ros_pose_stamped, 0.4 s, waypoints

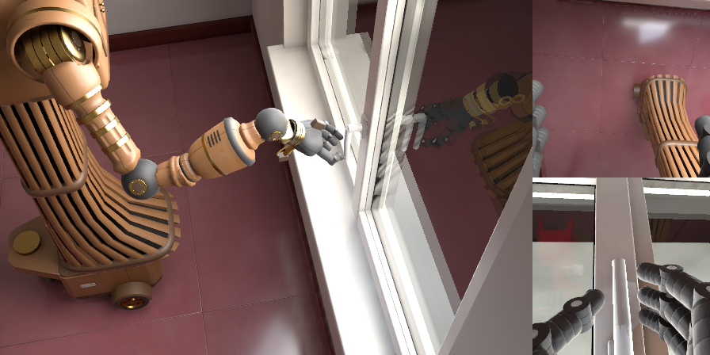R 689 -398 1051, 71 11 -69, -15 99 0, 28, tips 0 -24 145, 23 22 146, 0 22 146, -23 22 146. L 436 370 1225, 0 0 -100, 0 -100 0, 126, tips 0 76 145, 23 -74 147, 0 -74 147, -23 -74 147. Camera 370 -1436 2415, 8 58 -81, 98 -17 -3
right_pose: {position: {x: 0.6891, y: -0.3982, z: 1.0515}, orientation: {x: -0.070, y: 0.917, z: 0.029, w: 0.391}}
right_gripper: {position: 0.0281}
right_thumb: {thumb_x: 0.0000, thumb_y: -0.0238, thumb_z: 0.1448}
right_index: {index_x: 0.0230, index_y: 0.0220, index_z: 0.1462}
right_middle: {middle_x: 0.0000, middle_y: 0.0220, middle_z: 0.1462}
right_ring: {ring_x: -0.0230, ring_y: 0.0220, ring_z: 0.1462}
left_pose: {position: {x: 0.4361, y: 0.3697, z: 1.2247}, orientation: {x: -1.000, y: 0.001, z: 0.000, w: 0.000}}
left_gripper: {position: 0.1261}
left_thumb: {thumb_x: 0.0000, thumb_y: 0.0758, thumb_z: 0.1449}
left_index: {index_x: 0.0230, index_y: -0.0741, index_z: 0.1465}
left_middle: {middle_x: 0.0000, middle_y: -0.0741, middle_z: 0.1465}
left_ring: {ring_x: -0.0230, ring_y: -0.0741, ring_z: 0.1465}

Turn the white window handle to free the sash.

right_pose: {position: {x: 0.7171, y: -0.3951, z: 1.0364}, orientation: {x: -0.069, y: 0.917, z: 0.029, w: 0.391}}
right_gripper: {position: 0.0188}
right_thumb: {thumb_x: 0.0000, thumb_y: -0.0177, thumb_z: 0.1455}
right_index: {index_x: 0.0230, index_y: 0.0180, index_z: 0.1462}
right_middle: {middle_x: 0.0000, middle_y: 0.0180, middle_z: 0.1462}
right_ring: {ring_x: -0.0230, ring_y: 0.0180, ring_z: 0.1462}
left_pose: {position: {x: 0.4356, y: 0.3696, z: 1.2248}, orientation: {x: -1.000, y: 0.001, z: 0.000, w: 0.000}}
